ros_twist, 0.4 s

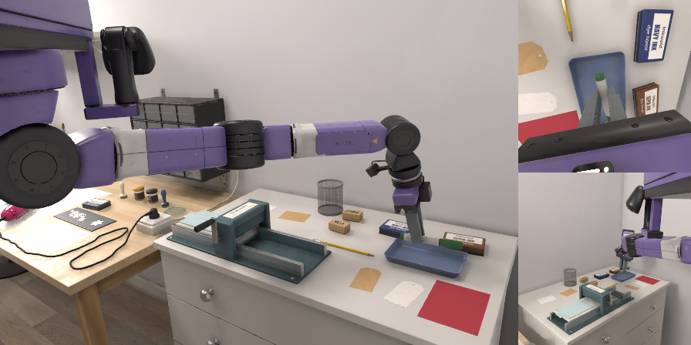R 1043 209 70, 26 6 -96, 60 77 21, 15. Camera 575 -590 512, 12 95 -29, 99 -14 -6

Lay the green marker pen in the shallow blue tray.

twist: {linear: {x: -0.003, y: 0.001, z: -0.040}, angular: {x: 0.01, y: 0.00, z: -0.03}}
gripper: {position: 0.000}
